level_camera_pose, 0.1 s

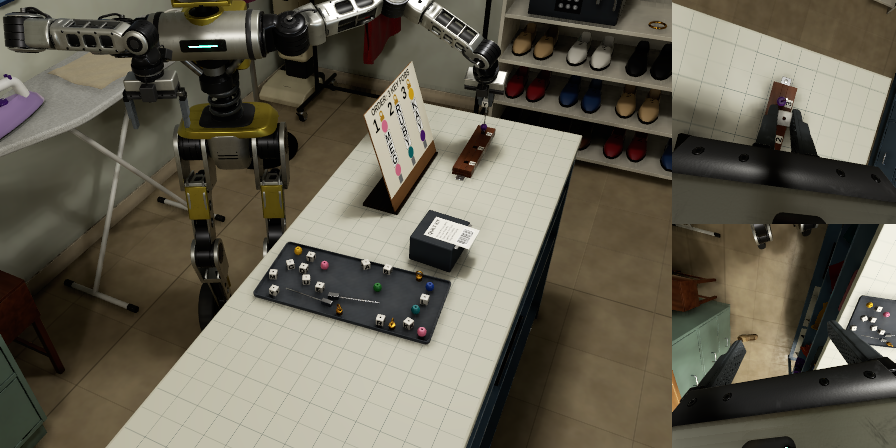R -438 781 1320, 0 100 0, 100 0 -2, 110. L 404 964 1692, 17 90 40, 92 0 -38, 17. Base. Camera 1113, -2 64 77, 100 4 0
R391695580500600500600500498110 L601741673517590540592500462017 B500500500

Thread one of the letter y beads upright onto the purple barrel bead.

L602740675518588543593500463010
